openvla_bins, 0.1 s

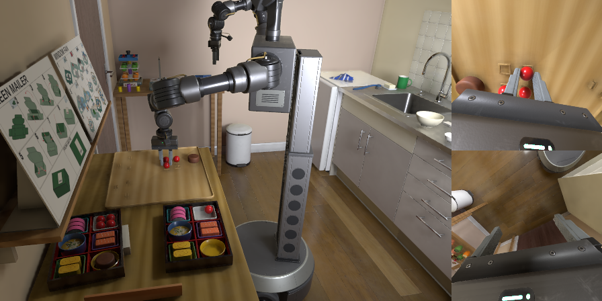R -58 -533 2039, -2 90 43, -11 43 -90, 110. L -264 52 1532, -2 90 43, -100 1 -6, 28. Base. Camera 753, 2 -90 -43

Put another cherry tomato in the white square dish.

128 128 128 128 128 128 255 128 120 123 128 128 128 61 128 128 128
